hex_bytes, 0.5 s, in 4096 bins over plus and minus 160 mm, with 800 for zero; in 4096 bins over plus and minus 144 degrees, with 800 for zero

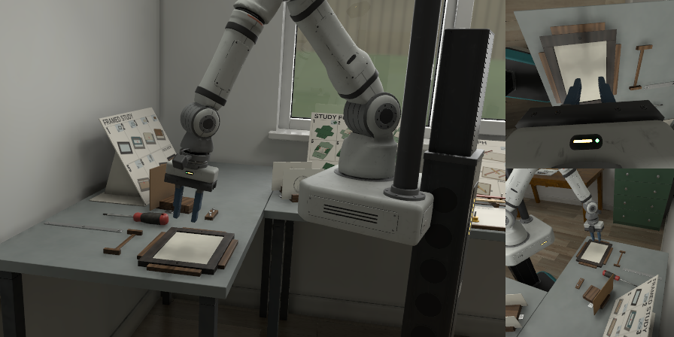R -139 348 1022, -13 99 2, -98 -13 16, 32. Base. Camera 450, 1 22 98, 100 -5 0

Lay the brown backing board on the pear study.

4E295F7667E7802828B56800800800
